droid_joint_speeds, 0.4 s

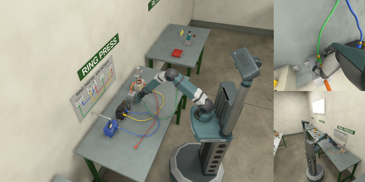R joints 31 51 95 0 -126, 608 -366 50, 39 -80 -45, 29 58 -76, 4, tips 22 34 107, 18 60 108, 6 46 62. Torso joints 660. Base. Camera 454 1008 1473, 7 -71 -70, -100 -4 -7

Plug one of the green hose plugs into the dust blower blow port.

[0.00, 0.01, -0.02, 0.01, 0.00, 1.00, 0.000, 0.000, 0.000, 0.000, 0.000, 0.000, 0.000, 0.000, 0.000, 0.000, 0.000, 0.000, 0.000]
